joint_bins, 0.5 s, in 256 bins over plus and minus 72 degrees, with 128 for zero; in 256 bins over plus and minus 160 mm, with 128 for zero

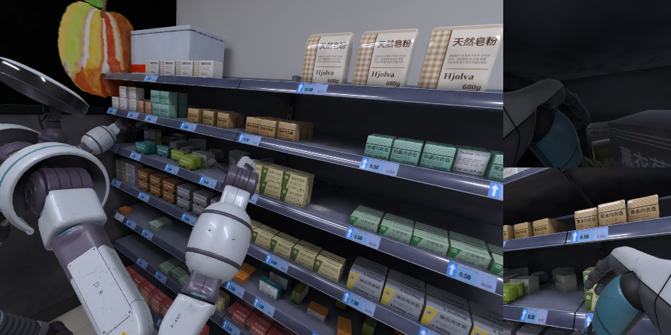R joints 19 56 44 129 96 -57 26, 556 -395 1211, 38 70 -61, 87 -4 49, 74, tips 22 11 153, 30 105 155, 6 106 154. L joints 79 53 -14 71 84 -38 -5, 949 587 1200, 68 -40 -61, -71 -19 -67, 65, tips 21 -15 153, 30 -101 155, 6 -101 155. Torso joints 422. Base. Camera -165 -951 1501, 81 53 -26, 57 -82 10

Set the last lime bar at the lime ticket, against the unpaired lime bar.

128 128 128 128 128 128 128 160 128 128 128 128 128 128 128 128 128 136 125 124 121 130 118 127 140 128 128 128 128 128 128 128 128 128 128 128 128 128
